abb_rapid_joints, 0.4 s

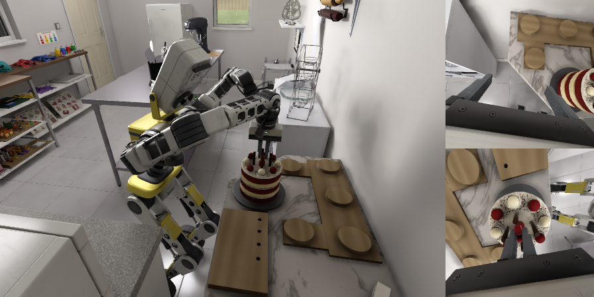R joints 126 9 -105 76 127 -91 -41, 435 1 186, -1 0 -100, -97 -25 0, 12. L joints 151 67 -115 130 -80 88 64, 374 261 198, 50 4 -87, 9 -100 0, 110. Torso joints 310. Base. Camera 602 -732 676, -35 77 -53, 91 41 0
T_ROB_R: MoveAbsJ [126.5,8.6,-104.9,76.1,127.1,-91.5,-41.4], vmax, fine, tool0;
T_ROB_R: g_MoveTo 11.9;
T_ROB_L: MoveAbsJ [150.7,67.5,-114.7,130.2,-80.1,88.0,64.3], vmax, fine, tool0;
T_ROB_L: g_MoveTo 110.0;
Set_torso [309.9];
Set_base [0.0,0.0,0.0];

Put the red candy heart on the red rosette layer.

T_ROB_R: MoveAbsJ [126.1,8.7,-105.0,76.5,126.8,-91.1,-41.3], vmax, fine, tool0;
T_ROB_R: g_MoveTo 10.3;
Set_base [0.0,-0.1,0.0];
